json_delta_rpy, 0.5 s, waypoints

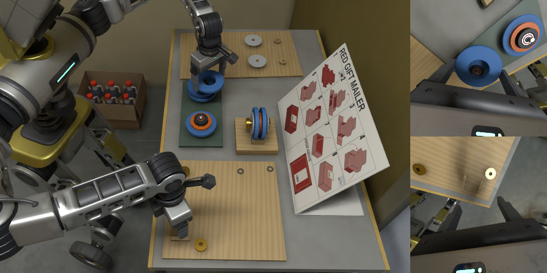R 481 -198 142, 0 0 -100, 76 -65 0, 81. L 390 290 116, 0 0 -100, -50 -86 0, 98. Base. Camera 665 -483 909, -21 56 -80, 94 35 0

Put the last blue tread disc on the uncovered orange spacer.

{"right": {"position": {"x": 0.0, "y": -0.1, "z": -0.1}}, "left": {"position": {"x": 17.0, "y": -109.3, "z": 2.4}, "rotation": {"roll": -0.2, "pitch": -0.1, "yaw": 0.0}, "grip": 0.81}}
